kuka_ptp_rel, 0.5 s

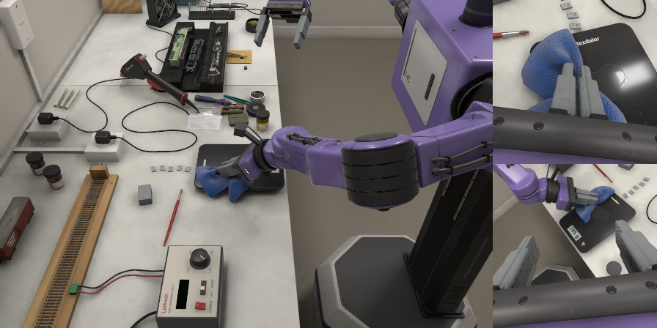R joints 142 86 53 131 113 58 -36, 425 -161 275, 29 76 -58, 88 -46 -16, 94. L joints 103 34 52 115 7 48 85, 550 46 44, 70 -36 -62, -46 -89 0, 8. Torso joints 661. Camera 493 819 742, 1 -75 -66, -100 -1 0

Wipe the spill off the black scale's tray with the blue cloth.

R: PTP_REL {A1 0.00, A2 0.08, A3 -0.01, A4 -0.03, A5 0.02, A6 0.08, A7 -0.11}
L: PTP_REL {A1 -0.20, A2 -2.30, A3 0.78, A4 -0.86, A5 0.81, A6 1.21, A7 0.05}
L: GRIP(4.9)
